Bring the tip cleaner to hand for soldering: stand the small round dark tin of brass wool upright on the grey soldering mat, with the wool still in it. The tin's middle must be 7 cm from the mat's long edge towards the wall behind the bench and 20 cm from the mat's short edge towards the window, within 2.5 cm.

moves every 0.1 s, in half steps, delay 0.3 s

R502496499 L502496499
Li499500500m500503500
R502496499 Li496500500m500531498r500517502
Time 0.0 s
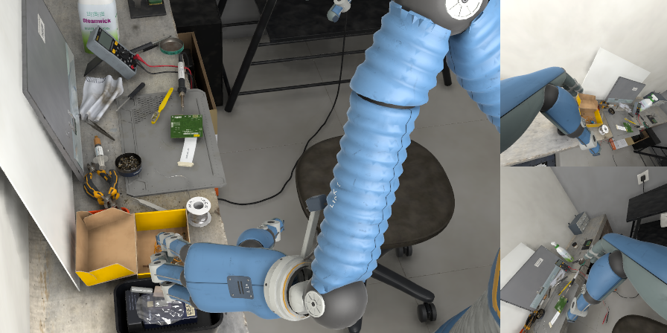C544 R537760659422549460461512591154t526483696i537667699m507668700r478668694e696673673 L488756472494553584598488514154t526517696i537333699m507332700r478331694e555628455

Li493500499m501569477r500566490
Li492500499m503584440r502592454
Li494499499m503558434r504575417
Lm502523455r504533429
Li499500500
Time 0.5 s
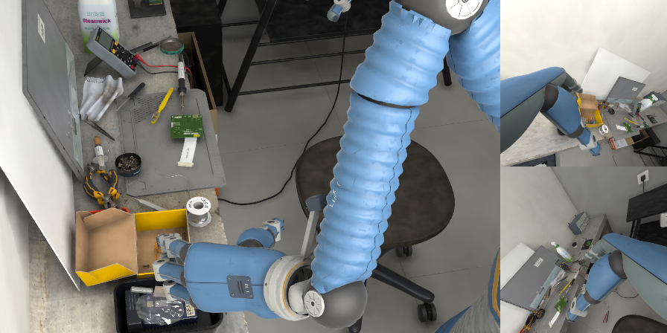C544 R537760658422549460461512591154t526483696i537667699m507668700r478668694e696672673 L488756472494553584598488514139t526517696i533334698m507372694r478361695e555627455

Lm501501490r500500490
Lt500499500i500501500
L497498510497504503500t500491502i500509503
L489496528494508507500t500486502i500513502m500500499
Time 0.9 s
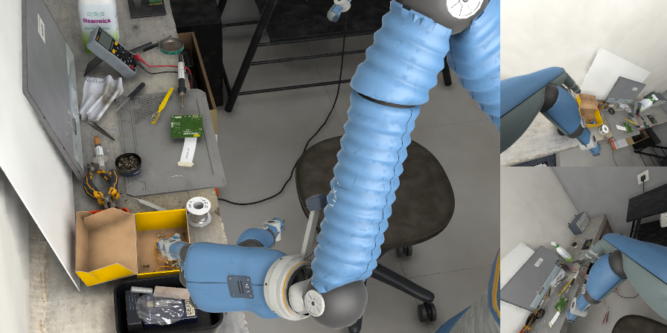C544 R537760658422549460461512591154t526483696i537667699m507668700r478668694e696672673 L488756472494553584598488515111t527518696i527332697m510430626r482436608e555627455

L476496550487516511500t500487501i500517501
L467496570482520515500i500511500
L458496587477526519500i499511500
L454498599474528523500t500500498i499513500
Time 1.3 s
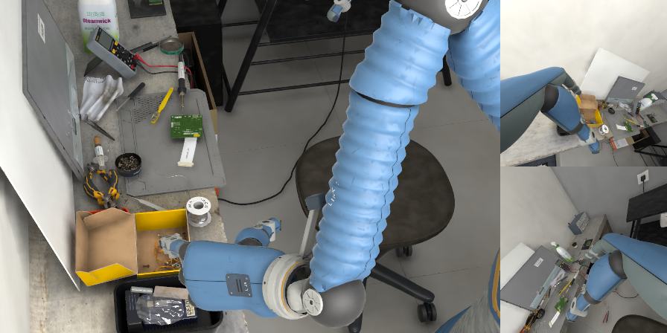C544 R537760658422549460461512591154t526483696i537667699m507668700r478668694e696672673 L488756473495554584599489513099t526510698i527342700m511430620r481436606e555628456

L450500606473532525500t500496498i500511500e502524602
L450504611471532526500t500490500i500504500e502530606
L450506611472532528500t500488500i500504500e502536606
L450508611472532528500t500488500i500503500
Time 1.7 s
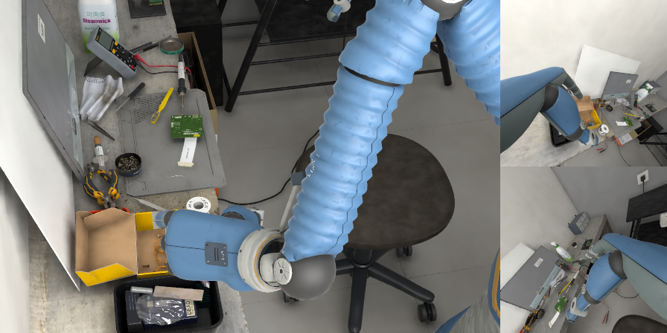C544 R537760659422549460461512591154t526483696i537667699m507668700r478668694e696672672 L482756485501563578600499500081t527502698i526360700m511430620r481436606e556629466

L450512611472532528500t500501500i500501500
L450516611472532528500t500494500i501509500m500500497r500500498
L450518611474532527500t500496500i500501500m499500500r500499500
L452522610474532527500t500496500m500500501r500500501
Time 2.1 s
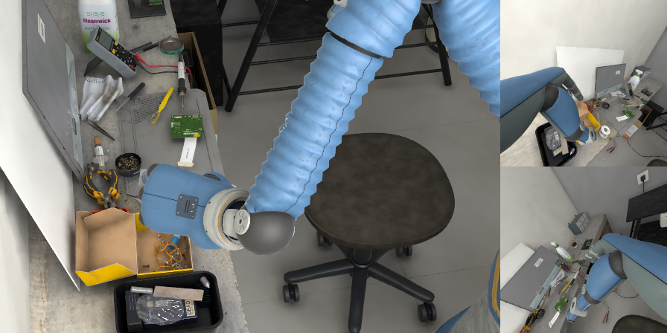C544 R537760659422549460461512591154t526483696i537667699m507668700r478668694e696672672 L474758502505574567598511481065t527489698i526367700m511430620r481436606e557633481

L453524608474532527500t500498500e500558590
L453528608473530530500i500498500
L455532607473530530500
L455534607473532530500
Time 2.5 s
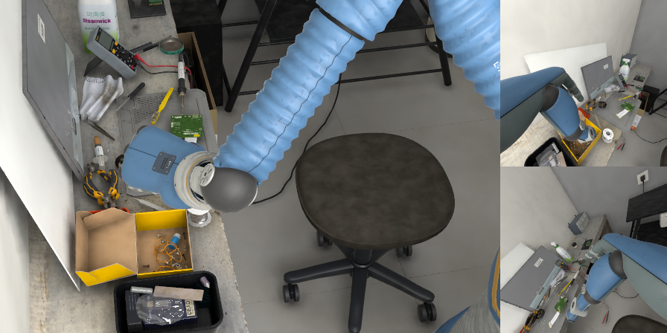C544 R537760659422549460461512591154t526483696i537667699m507668700r478668694e696672672 L465762518506584553590518461059t527485698i527369700m510430620r481435606e557639494

L456538604475532529500
L456540604475532529500e487560545
L457544602475532529500e484558536
L459548601475532529500e480560531
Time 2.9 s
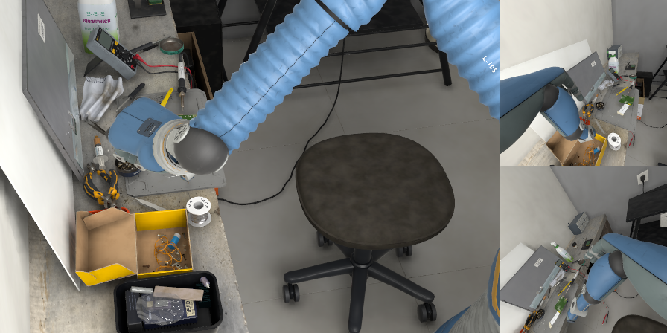C544 R537760659422549460461512591154t526483696i537667699m507668700r478668694e696672673 L458768534502592539578523442059t527484698i526367700m511430620r482436607e558648507

L458550599475532529500e474558523
L460554597475532529500e476566526
L459556595475532531500
L462560591475532531500e477586536
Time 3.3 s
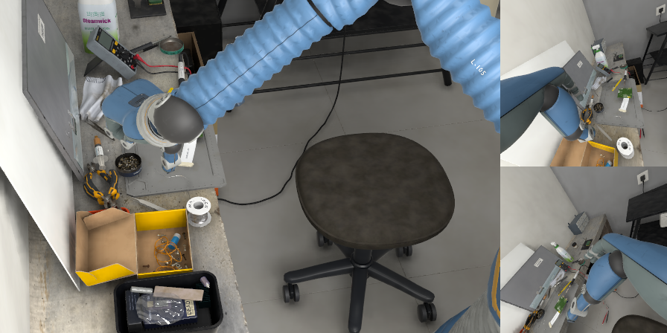C544 R537760659422549460461512591154t526483696i537667699m507668700r478668694e696672672 L450775550496597525562522425059t527484698i526367700m511430620r482436607e556656514

L465566588475532531500e471586526
R501496497 L466572586475532531500e471592524
L468574579476532528500
L470572569478530527500
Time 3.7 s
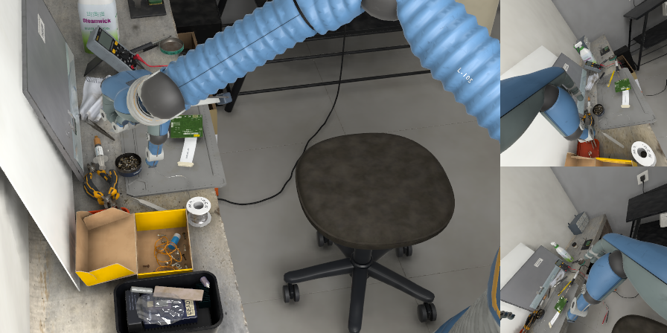C544 R537760659422549460461512591154t526483696i537667699m507668700r478668694e696672672 L443785565486598511544516412059t527484698i526367700m511430620r482436607e553666518

L478566555481526524500
L483558541486522520500
L490544525491516516500
L494530513494510513500
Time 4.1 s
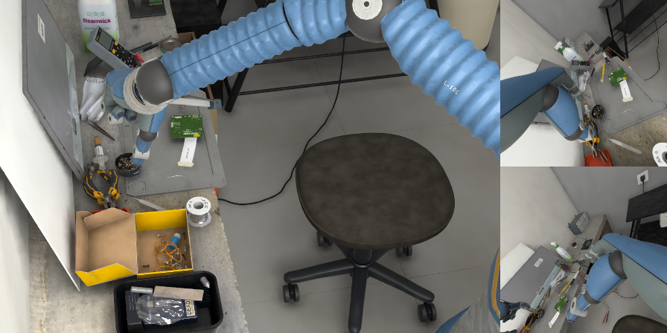C544 R537760659422549460461512591154t526483696i537667699m507668700r478668694e696672672 L437797577474597500526507404059t527484698i526367700m511430620r482436607e550680523

L498516505
hold
hold
hold
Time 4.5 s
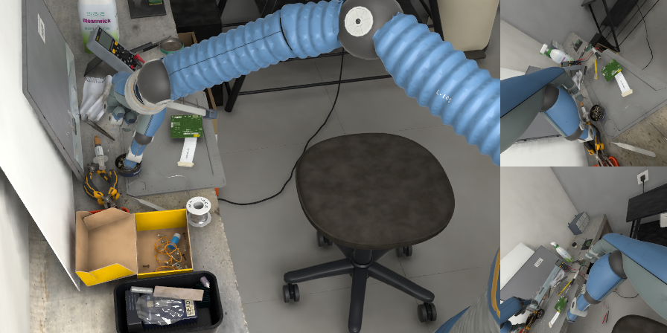C544 R537760659422549460461512591154t526483696i537667699m507668700r478668694e696672672 L435805583466594496516501401059t527484698i526367700m511430620r482436607e549689525

hold
hold
hold
hold
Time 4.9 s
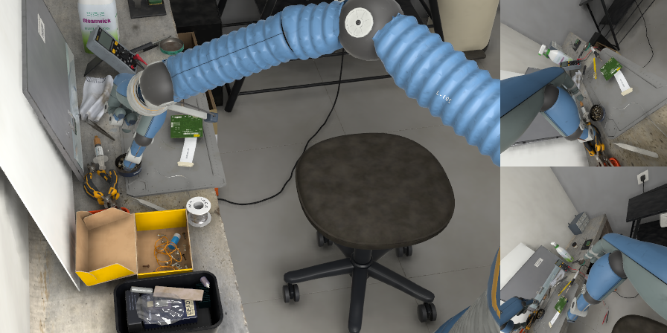C544 R537760659422549460461512591154t526483696i537667699m507668700r478668694e697672672 L434806584463593496515501401059t527484698i526367700m511430620r482436607e549689526

L502496495
L502494493
hold
L502494495
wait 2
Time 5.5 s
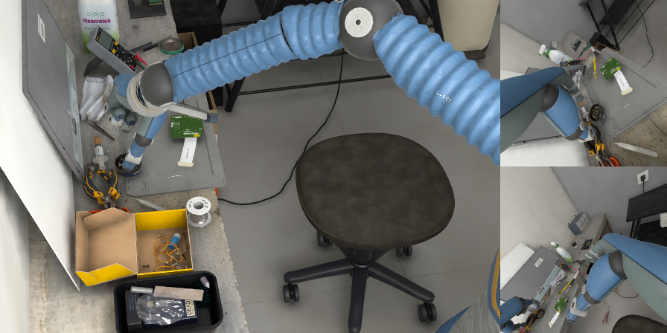C544 R537760659422549460461512591154t526483696i537667699m507668700r478668694e696672672 L434806583463593496515501401059t527484698i526367700m511430620r482436607e549689526

L499512503t500495500i500505500
L497528508
L494548513i500505500
L493560511t500496500i500505500
L497558508
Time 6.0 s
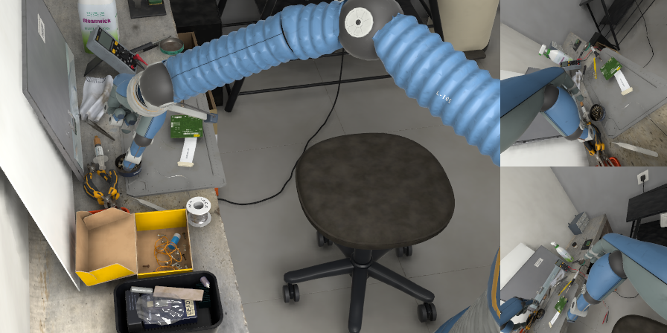C544 R537760659422549460461512591154t526483696i537667699m507668700r478668694e696672672 L434806583463593496515501401055t527481698i526370700m511430620r482436607e549689526

L499552503t500496500
L500540500t500495499i501506499m500500498r500500498
L501530497t500499500i500500499m500500499r500499500
Li500499500r500500501
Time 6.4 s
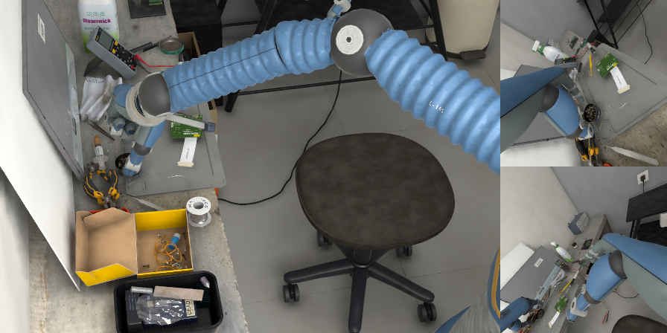C544 R537760659422549460461512591154t526483696i537667699m507668700r478668694e696672672 L433816585464593495515501401048t527477698i527375700m511430620r482436607e547697525

L503508497m500500501r500500501
hold
hold
hold
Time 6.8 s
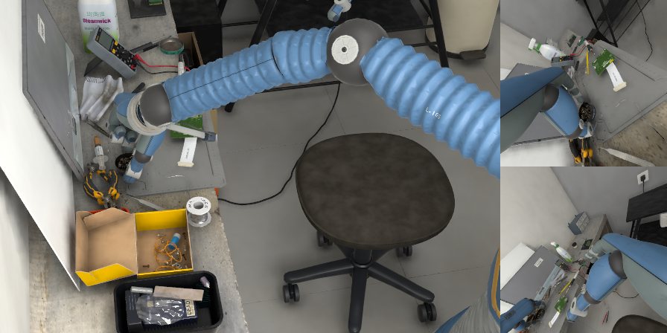C544 R537760659422549460461512591154t526483696i537667699m507668700r478668694e696672672 L433821586464593495515501401046t527475698i527376699m511430619r482435607e545701525

Lt500491500i500504500
Lt499490500i500511500
Lt499491500i500511500
Lt500494500i500504500
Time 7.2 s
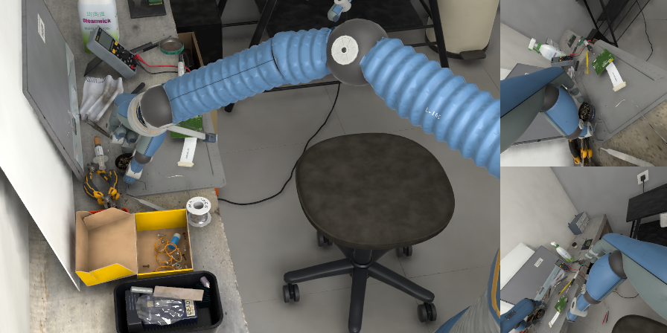C544 R537760659422549460461512591154t526483696i537667699m507668700r478668694e697672672 L433821586463593496515501401046t527475698i527376700m511430620r482435607e545702525

Lt500498500
Lt501494499i501504499m500500498r500500497
Lt501491498i501509498m500501495r500500495
Lt501491498i501510498m500501495r500500495
Lt500490498m500500495r500500495
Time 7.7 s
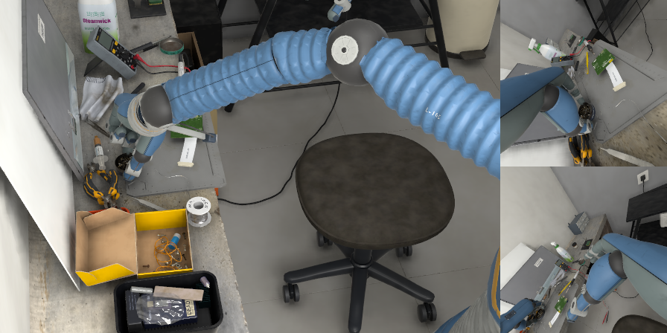C544 R537760659422549460461512591154t526483696i537667699m507668700r478668694e696672672 L433821586463593496515501401033t526466698i527384700m511430620r482435607e545702525

L501488497m500500495r500500495
L501480497m500500495r500499495
L502466499m500500495r500499496
L505456502m500500495r500499496
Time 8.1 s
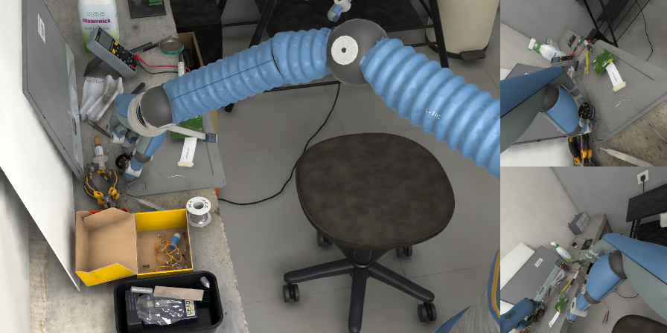C544 R537760659422549460461512591154t526483696i537667699m507668700r478668694e696672672 L433821586463593496515501401031t527464698i527385699m511430614r482435601e545702525

L507456508m500500495r500499496
L506464511m500500495r500499496
L505476509
Lm500498498r500498498
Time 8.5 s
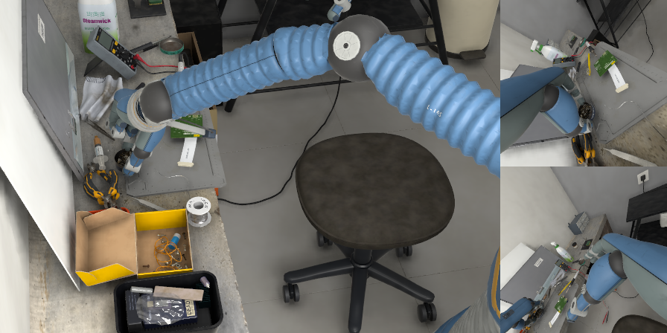C544 R537760659422549460461512591154t526483696i537667699m507668700r478668694e697672672 L433817586463593496515502401031t527464698i527385699m511430607r482434595e546699525

hold
hold
hold
hold
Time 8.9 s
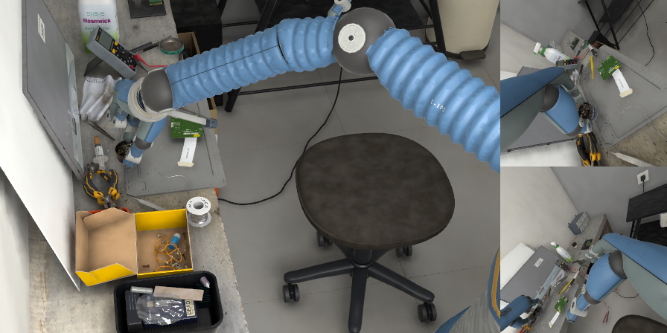C544 R537760659422549460461512591154t526483696i537667699m507668700r478668694e696672672 L434813588463593496515501401032t527464698i527385699m511429602r481432590e548697526

hold
L504496499
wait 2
L506492517500496500500
L512490536500488500500
L520490565500480500500
L526490584501472502500
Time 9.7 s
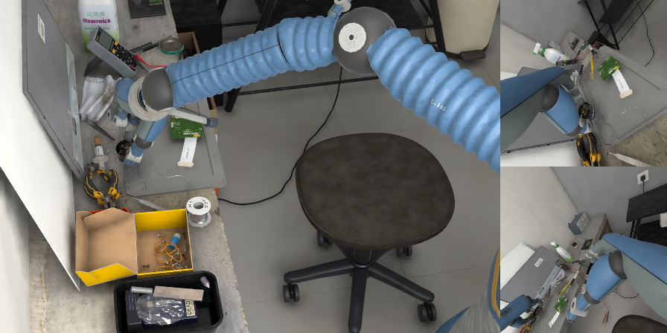C544 R537760659422549460461512591154t526483696i537667699m507668700r478668694e696672672 L434813588463593496515501401032t527464698i527385699m511428602r481431590e548697527

L529492598501470502500
L530496602501468502500
L529510594501470504500
L527520582501474504500
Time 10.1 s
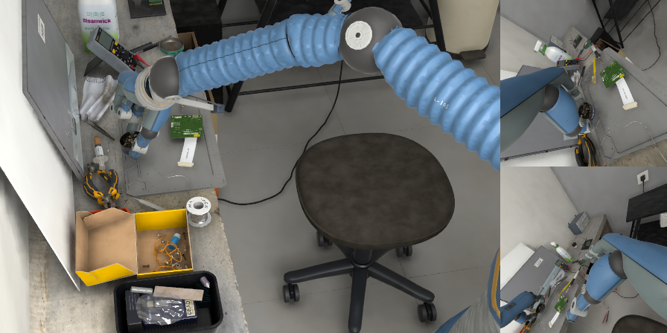C544 R537760659422549460461512591154t526483696i537667699m507668700r478668694e696672672 L436813596465593492523501403032t527464698i527385699m511428602r481431590e552700531

L520532559502482506500e505592507
L514536537502488506500e494580496
L509534518e485560489
L507528506e482548487
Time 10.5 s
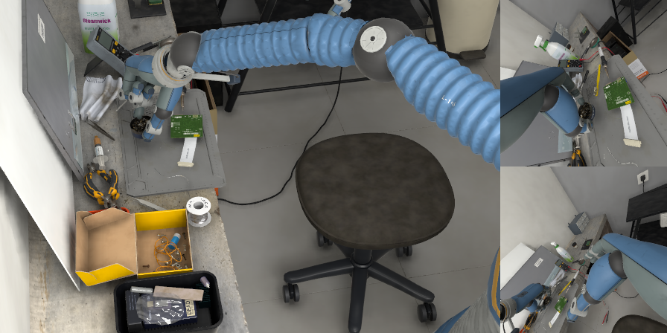C544 R537760659422549460461512591154t526483696i537667699m507668700r478668694e696672672 L440814610468594486540500408032t527464698i527385699m511428602r481431590e559711538

L504518499e484538487
L502510495
hold
hold
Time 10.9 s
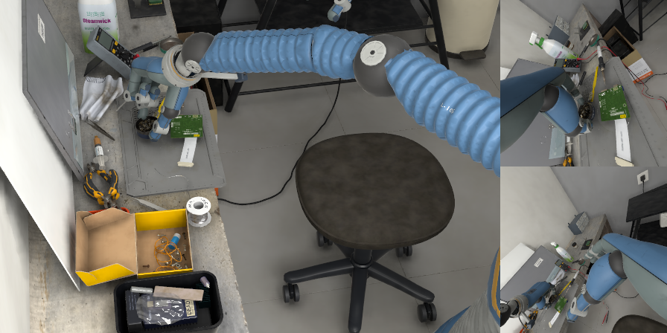C544 R537760659422549460461512591154t526483696i537667699m507668700r478668694e696672672 L441820616467593484545500411032t527464698i527385699m511428602r481431590e559719538

L504496494
hold
hold
Lt500495499i501505499
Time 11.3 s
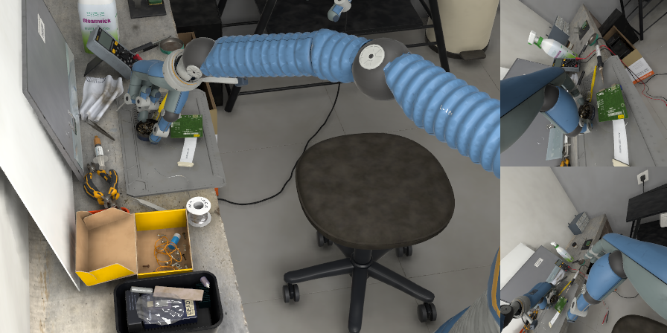C544 R537760659422549460461512591154t526483696i537667699m507668700r478668694e696672672 L441822616466593485545501411032t527464698i527385699m511428602r481431590e559720538

Lt500499500i500501500
Lt500501500i500499500
Lt500503500i500497500
Lt500504500i500496500
Lt500508500i500493500m500501504r500501503
L503494492i500496500m500501509r500502508
Li500497500m500502512r500502508
Lm500501511r500501509
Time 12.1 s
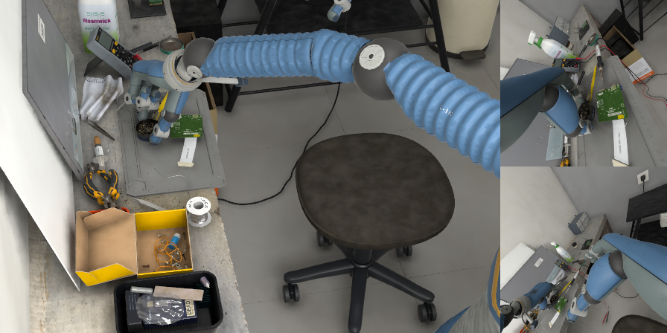C544 R537760659422549460461512591154t526483696i537667699m507668700r478668694e696672672 L441822616466593485545501410037t526468698i527381699m511428602r481431590e559720538

Lm500500508r500502508
Lr500502506
Lr500501504
L504488494m500500501
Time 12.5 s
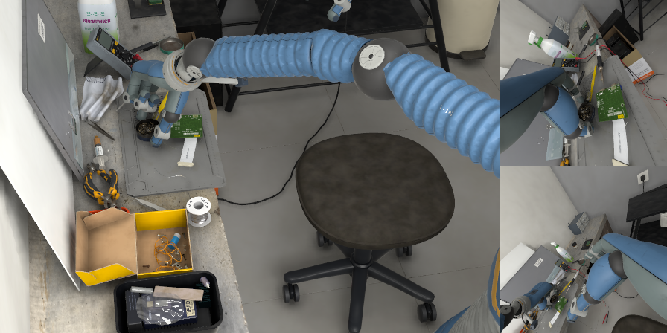C544 R537760659422549460461512591154t526483696i537667699m507668700r478668694e696672672 L441822616466593485545501410045t527474698i527377699m511431615r482434599e559720538

L504476494
L505456492
Re488508502 L508432486e497450499
L514416480e496414495
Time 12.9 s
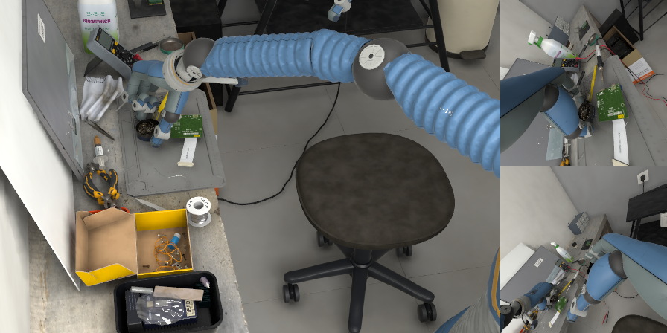C544 R537760659422549460461512591154t526483696i537667699m507668700r478668694e696672672 L441822616466593485545501411045t526474698i527377699m511430619r482436606e559720538

L524404474e500388494
L535402468e509380490
L548402458e514372486
R501496497 L556406449e516368475
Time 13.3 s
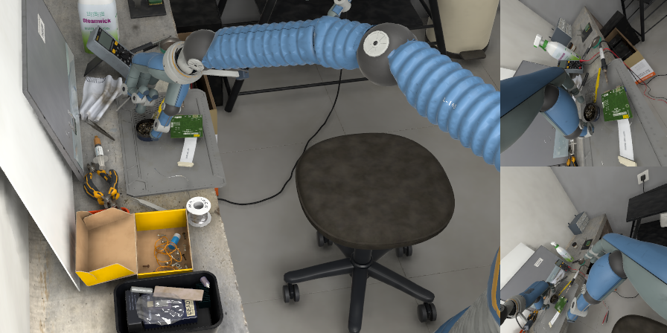C544 R537760659422549460461512591154t526483696i537667699m507668700r478668694e696672673 L442812615465593485545502411045t526474698i527376699m511430619r482435606e561705539

L557420446e511382468
L553436452e505410468
L536460465
hold
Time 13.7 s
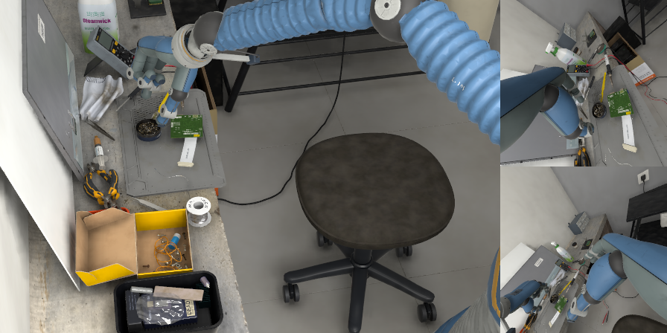C544 R537760659422549460461512591154t526483696i537667699m507668700r478668694e696672673 L447800610464592485545503411045t526474698i527376699m511430619r482435606e564686537

hold
hold
R501496497
L502498495
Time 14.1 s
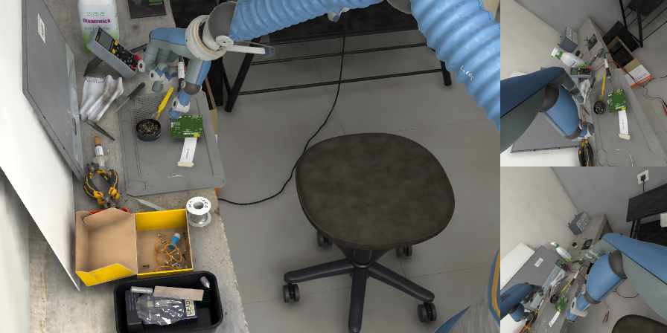C544 R537760659422549460461512591154t526483696i537667699m507668700r478668694e696672672 L454791605465592486544503410045t526474698i527376699m511430619r482435606e565670531

hold
hold
L500498494
hold
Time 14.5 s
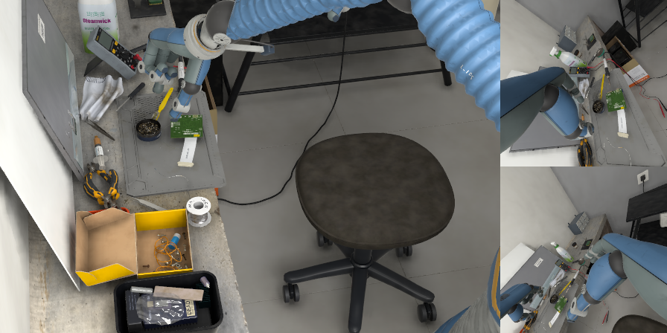C544 R537760659422549460461512591154t526483696i537667699m507668700r478668694e696672672 L454792604466593485544502410045t526474698i527376699m511430619r482435606e565671531

hold
L500498494
hold
hold
hold
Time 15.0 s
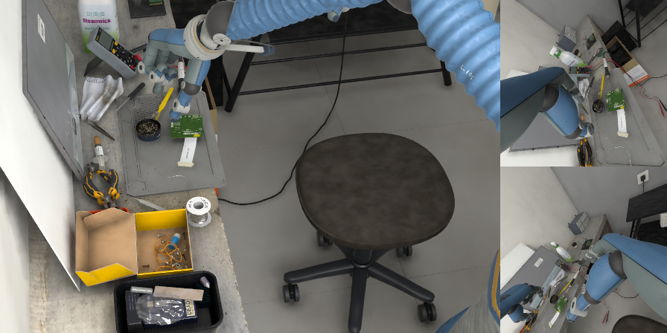C544 R537760659422549460461512591154t526483696i537667699m507668700r478668694e696672672 L454792604466593485544501410045t526474698i527376699m511430619r482435606e565671531

hold
hold
hold
hold
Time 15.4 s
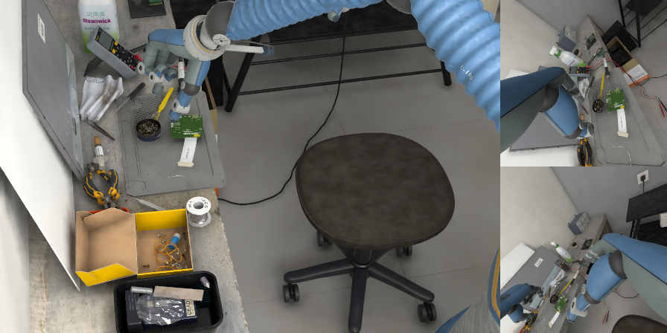C544 R537760659422549460461512591154t526483696i537667699m507668700r478668694e696672673 L454792604466593485545501410045t526474698i527376699m511430619r482435606e565671531

hold
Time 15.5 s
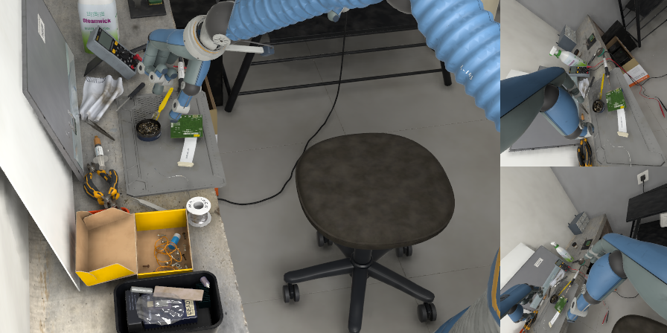C544 R537760659422549460461512591154t526483696i537667699m507668700r478668694e696672673 L454792604466593485545501410045t526474698i527376699m511430619r482435606e565671531

hold
hold
hold
hold
hold
hold
hold
hold
hold
L500496496
done
